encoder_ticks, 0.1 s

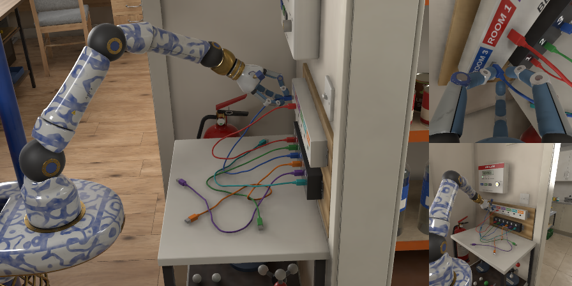R joints -40 36 -5 80 119 -30 81, 692 325 1071, 82 2 -58, -58 -2 -82, 19, tips 0 -16 147, 15 9 146, -16 10 146. Torso joints 513. Base. Camera 553 -1216 1763, -4 88 -48, 100 1 -6
1593,2457,1995,2958,3408,1702,2967,19,0,-16,147,15,9,146,-16,10,146,513,0,0,2048

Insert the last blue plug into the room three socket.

1593,2457,1995,2957,3408,1701,2967,11,0,-11,147,11,6,146,-13,8,146,513,0,0,2048
